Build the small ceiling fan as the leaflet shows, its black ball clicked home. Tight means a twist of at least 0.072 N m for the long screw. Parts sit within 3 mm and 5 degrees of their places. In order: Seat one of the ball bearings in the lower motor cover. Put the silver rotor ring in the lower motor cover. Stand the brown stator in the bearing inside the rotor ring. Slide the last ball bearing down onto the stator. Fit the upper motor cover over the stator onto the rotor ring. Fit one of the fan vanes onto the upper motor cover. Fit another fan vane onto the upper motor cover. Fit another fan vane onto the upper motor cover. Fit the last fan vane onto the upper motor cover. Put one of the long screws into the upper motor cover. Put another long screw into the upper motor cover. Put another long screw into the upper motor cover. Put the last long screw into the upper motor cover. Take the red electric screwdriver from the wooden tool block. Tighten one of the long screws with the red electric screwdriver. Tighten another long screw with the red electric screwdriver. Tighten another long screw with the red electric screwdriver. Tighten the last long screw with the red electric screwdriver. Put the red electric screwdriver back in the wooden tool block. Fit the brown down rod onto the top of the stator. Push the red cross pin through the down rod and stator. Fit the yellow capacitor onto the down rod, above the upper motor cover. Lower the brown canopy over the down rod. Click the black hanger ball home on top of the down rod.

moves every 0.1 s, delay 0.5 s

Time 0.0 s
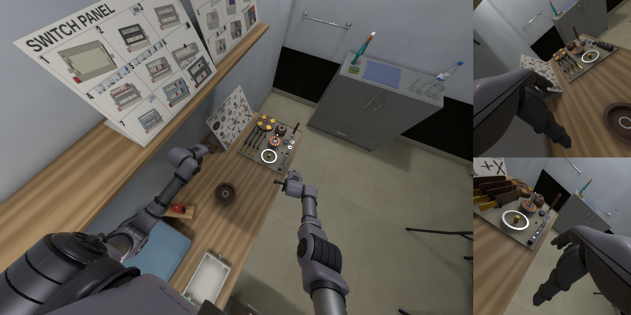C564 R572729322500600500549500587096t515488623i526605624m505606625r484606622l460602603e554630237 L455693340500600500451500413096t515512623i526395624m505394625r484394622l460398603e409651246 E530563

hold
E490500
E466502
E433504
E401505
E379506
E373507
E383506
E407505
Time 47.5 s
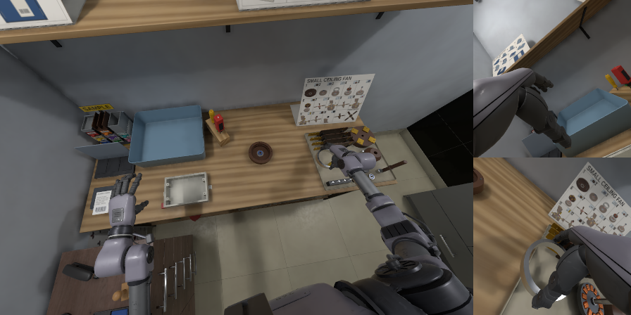C566 R624705342500600501490499599096t516485621i527611622m505611623r484606622l461599605e619628242 L409646282490571570510571430096t515512623i526395624m505394625r484394622l460398603e440645156 E482566

R447499510502505500500
R447500510501504500500
R448499510501504500500t500510502
R447499510501505500500
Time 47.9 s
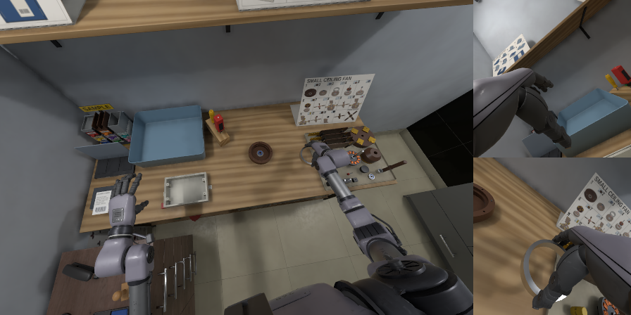C566 R601705346501600502498498600096t515484621i527611622m505611623r484606622l461599605e604640242 L410646282490571570510571430096t515512623i526395624m505394625r484394622l460398603e440645156 E482566

R446499510501505500500
R447500510501505500500
R448502510501505500500
R450506510501504500500
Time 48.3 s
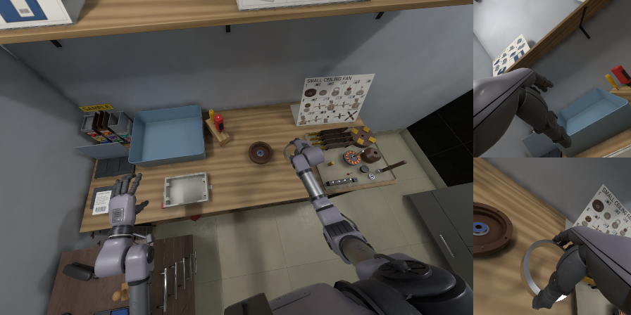C566 R578705351501600504506496600096t515484621i527611622m505611623r484606622l461599605e584648244 L410646282490571570510571430096t515512623i526395624m505394625r484394622l460398603e440645156 E482566

R454510509501504500500
R468515506
R485516502501501500500
R496510500
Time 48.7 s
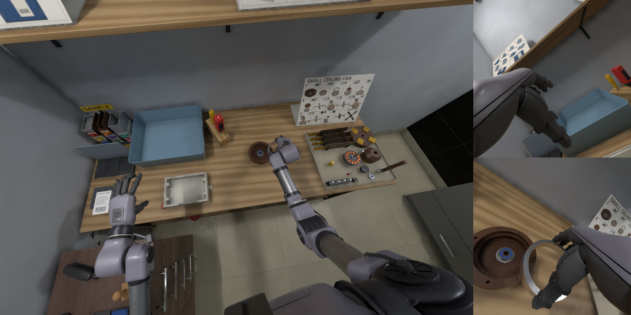C566 R555705355501600505514494599096t515484621i526611622m505611624r484606622l461599605e562650248 L410646282490571570510571430096t515512623i526395624m505394625r484394622l460398603e440645156 E482566

R499503500
hold
hold
Rt498509502r500496501
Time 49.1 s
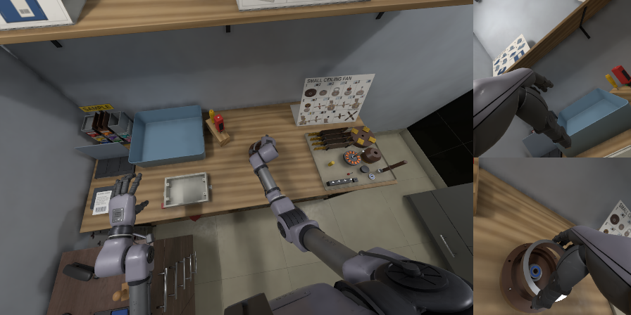C566 R536710358501600506519494598096t515484621i526611622m505611624r484605622l461599605e547647253 L409646282490571570510571430096t515512623i526395624m505394625r484394622l460398603e440645156 E482566

hold
hold
R501499502
hold
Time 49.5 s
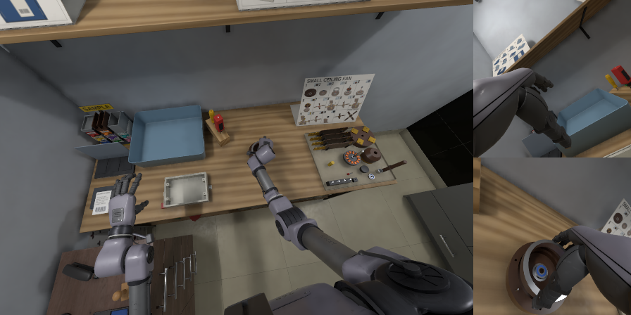C566 R535713358501600507519493598096t515484621i526611622m505611624r484605622l461599605e546646254 L410646282490571570510571430096t515512623i526395624m505394625r484394622l460398603e440645156 E482566

R500498501
hold
R500499500
R500500501
R500501502501500501500
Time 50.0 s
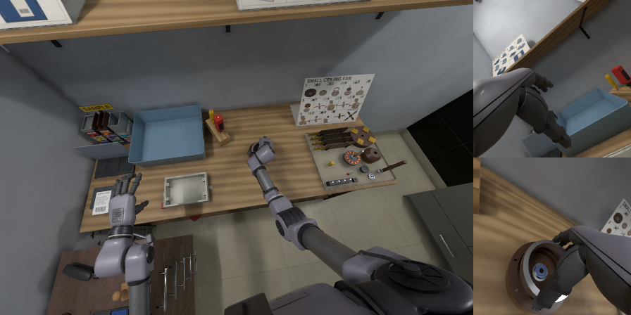C566 R535713358501600507519493598096t515483621i526610622m505610624r484605622l461599605e546646254 L410646282490571570510571430096t515512623i526395624m505394625r484394622l460398603e440645156 E482566

R500502501501500502500
R500503500t500510502i499487504m500492502r500497501
R500504500
R500504501
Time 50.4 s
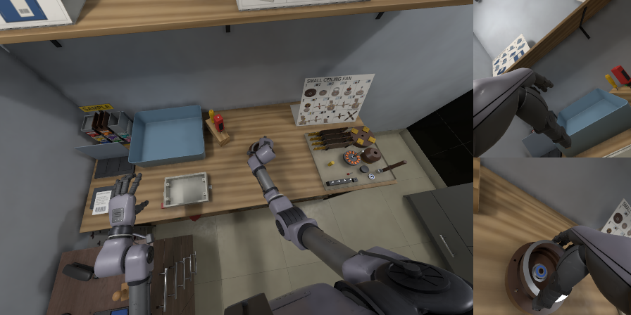C566 R535713358501600507519493598096t514483621i526610622m505610624r484605622l461599605e546646254 L410646282490571570510571430096t515512623i526395624m505394625r484394622l460398603e440645156 E482566

R500503500
R500501499
R500500498
R500499498
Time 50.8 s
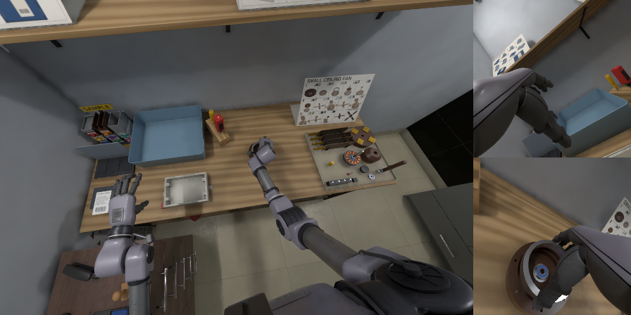C566 R535714359499600508520493598096t515483621i526610622m505610624r484605622l461599605e546646255 L410646282490571570510571430096t515512623i526395624m505394625r484394622l460398603e440645156 E482566

R500499498499500500500
R499500500498500500500
R499501501497500501500
R500501501497500501500
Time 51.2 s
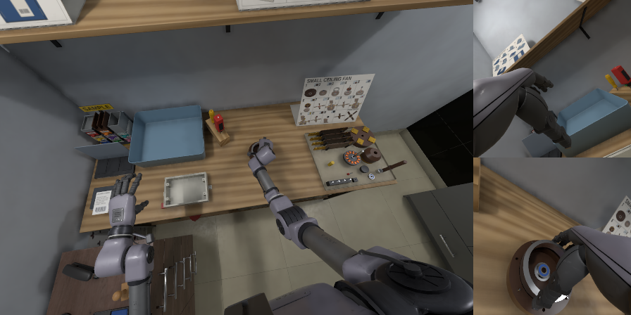C566 R535716359500600508519492598096t515483621i526610622m505610624r484605622l461599605e546646255 L410646282490571570510571430096t515512623i526395624m505394625r484394622l460398603e440645156 E482566

R500501501497500501500
R500501502497500500500
R500502502497500500500
R500502502
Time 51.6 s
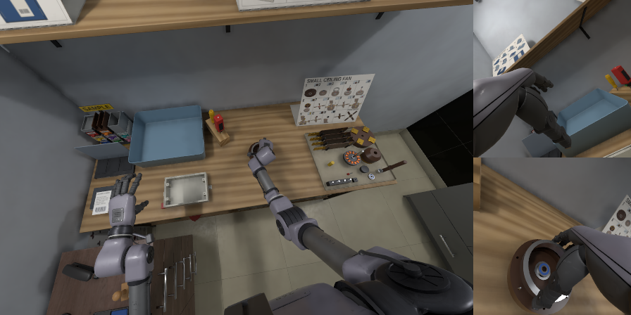C566 R535716358499600506520494598096t515483621i526610622m505610624r484605622l461599605e546646255 L410646282490571570510571430096t515512623i526395624m505394625r484394622l460398603e440645156 E482566

R501502501
R501502500
R500503500
R500499500
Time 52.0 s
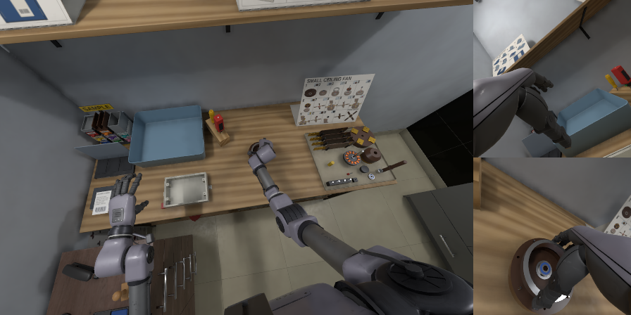C566 R535717358498600502520499598096t515483621i526610622m505610624r484605622l461599605e546645257 L410646282490571570510571430096t515512623i526395624m505394625r484394622l460398603e440645156 E482566

hold
hold
hold
hold
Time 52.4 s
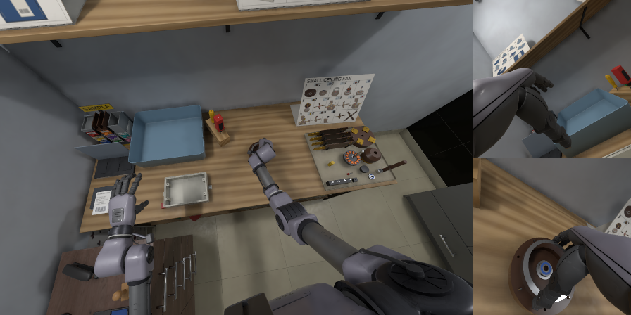C566 R535718359498600501519499598096t515483621i526610622m505610624r484605623l461599605e546645258 L410646282490571570510571430096t515512623i526395624m505394625r484394622l460398603e440645156 E482566

hold
R506499496
R511499492
R514499490
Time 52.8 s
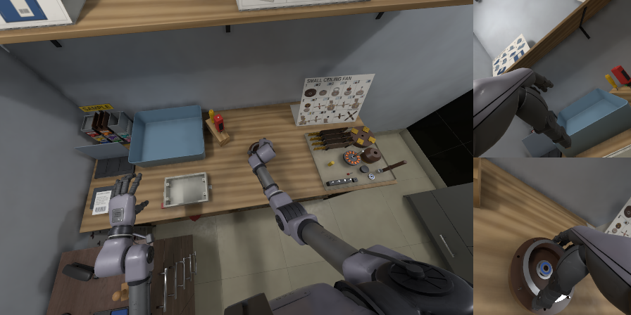C566 R535718358498600501520500598096t515483621i526610622m505610624r484605623l461599605e546645258 L410646282490571570510571430096t515512623i526395624m505394625r484394622l460398603e440645156 E482566

R514499490
R514499490i499486504m500492501r500496501
R515499490
R514499490
R512499491
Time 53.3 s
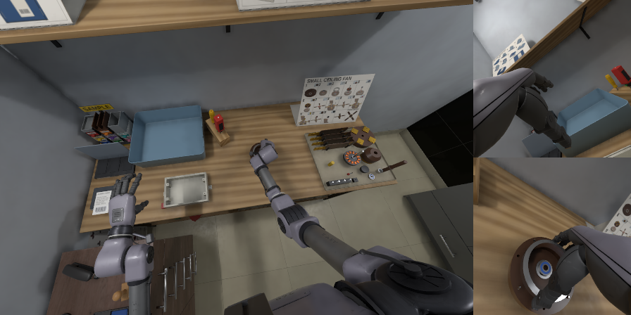C566 R538718356498600501520500598096t515483621i526610622m505610624r484605623l461599605e548646256 L410646282490571570510571430096t515512623i526395624m505394625r484394622l460398603e440645156 E482566

R507500495
hold
hold
Rt499508502i500490504m500494501r500497501
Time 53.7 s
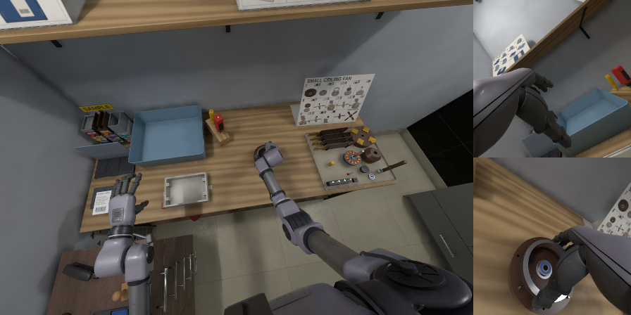C566 R544718352498600501520500598096t516483621i526610622m505610624r484604623l461599605e552648251 L410646282490571570510571430096t515512623i526395624m505394625r484394622l460398603e440645156 E482566

Rt500503500i500497501m500498500r500499500
Rt500499500i500499500m500501500r500501500
Rt500499500i500500499l500501499
Rt500499500i500502499m500501499r500502499
R500501499i500504498m500502499l499502499
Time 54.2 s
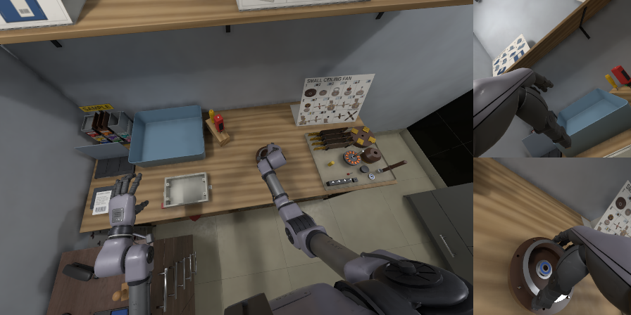C566 R546718350498600501520500598096t516483621i526610622m505610624r484604623l461599605e555650248 L410646282490571570510571430096t515512623i526395624m505394625r484394622l460398603e440645156 E482566

Rt500498498i501505497m500503498r500503498l499504498
Rt499494496i501505495m500507495r499508495l498509494
Rt499492495i501513490m500508494r499511493l498507495
Rt499495498i501512491m500506495l498507495
